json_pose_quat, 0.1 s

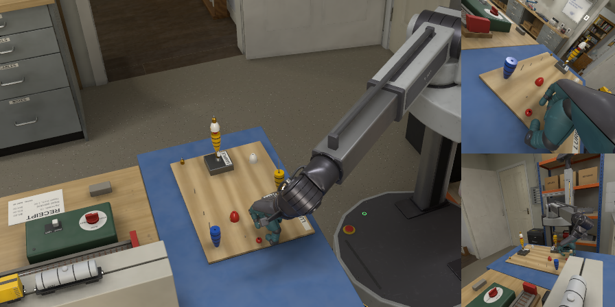R 727 290 29, 11 3 -99, 17 -99 -1, 14, tips 17 24 104, 17 70 105, 7 36 86, -9 32 78, -18 32 70. Base. Camera 1094 1246 1126, -23 -74 -63, -93 35 -7
{"arm": {"position": [0.727, 0.290, 0.029], "rotation": [0.009, -0.995, -0.084, -0.055], "gripper": 0.014, "thumb": [0.017, 0.024, 0.104], "index": [0.017, 0.070, 0.105], "middle": [0.007, 0.036, 0.086], "ring": [-0.009, 0.032, 0.078], "little": [-0.018, 0.032, 0.070]}, "base": [0.000, 0.000, 0.000]}

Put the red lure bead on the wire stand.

{"arm": {"position": [0.735, 0.291, 0.015], "rotation": [0.005, -0.995, -0.084, -0.052], "gripper": 0.011, "thumb": [0.017, 0.025, 0.104], "index": [0.017, 0.069, 0.105], "ring": [-0.009, 0.031, 0.077]}}
